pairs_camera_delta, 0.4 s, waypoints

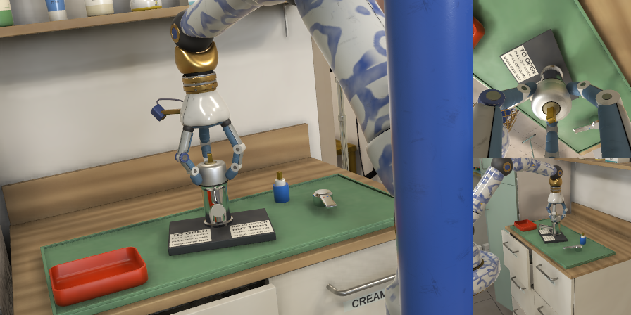R -44 26 1020, 12 96 25, 75 -25 61, 49, tips 0 -33 146, 28 16 146, -28 16 146. Base. Camera 1278, -12 -96 -25

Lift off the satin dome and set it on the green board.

position x=-1 y=-7 z=-3 grip=-18 thumb thumb_x=+0 thumb_y=+34 thumb_z=-17 index index_x=-39 index_y=-23 index_z=-27 middle middle_x=+39 middle_y=-23 middle_z=-26 | base forward=+0 left=+0 turn_left=+0.0
